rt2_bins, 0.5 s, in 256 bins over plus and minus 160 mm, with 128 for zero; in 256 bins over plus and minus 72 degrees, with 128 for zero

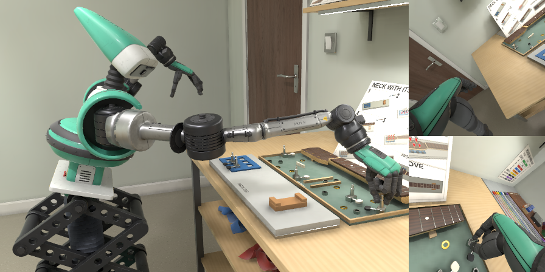R 704 -562 41, 1 0 -100, 61 -79 1, 0, tips 15 35 125, 16 55 126, 6 44 74, -10 40 66, -21 39 59. L 403 230 224, 0 0 -100, -100 0 0, 96, tips 15 12 123, 21 -106 124, 4 -106 125, -13 -107 122, -28 -104 102. Base. Camera 88 -1277 432, 24 94 -25, 97 -26 -5

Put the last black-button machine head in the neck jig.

0 128 128 144 128 128 128 255 128 131 127 128 125 127 128 128 125 128 128 124 128 128 125 128 128 128 128 128 128 0 128 128 128 128 128 128 128 128 128 128 128 128 128 128 128 128 128 128
